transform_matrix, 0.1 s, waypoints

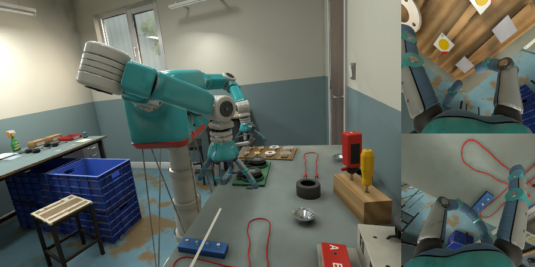R 310 -404 151, -1 -1 -100, -27 -96 1, 0, tips 0 -6 111, 86 0 116, 0 5 111, -86 0 116. L 293 342 41, 9 -2 -100, -19 -98 0, 35, tips 0 24 111, 96 0 108, 0 -24 111, -96 0 108. Base. Camera 462 -1033 453, -31 93 -23, 95 28 -13
right matrix: 0.964 -0.266 -0.013 0.310 -0.266 -0.964 -0.010 -0.404 -0.010 0.013 -1.000 0.151; gripper: 0.000; thumb: 0.000 -0.006 0.111; index: 0.086 0.000 0.116; middle: 0.000 0.005 0.111; ring: -0.086 0.000 0.116
left matrix: 0.977 -0.192 0.091 0.293 -0.191 -0.981 -0.022 0.342 0.094 0.005 -0.996 0.041; gripper: 0.035; thumb: 0.000 0.024 0.111; index: 0.096 0.000 0.108; middle: 0.000 -0.024 0.111; ring: -0.096 0.000 0.108
base: 0.000 0.000 0.000

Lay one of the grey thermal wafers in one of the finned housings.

right matrix: 0.964 -0.267 -0.006 0.310 -0.267 -0.964 -0.015 -0.405 -0.001 0.016 -1.000 0.150; gripper: 0.001; thumb: 0.000 -0.004 0.110; index: 0.086 0.000 0.117; middle: 0.000 0.002 0.109
left matrix: 0.977 -0.192 0.091 0.303 -0.191 -0.981 -0.022 0.343 0.094 0.004 -0.996 0.023; middle: 0.000 -0.025 0.111
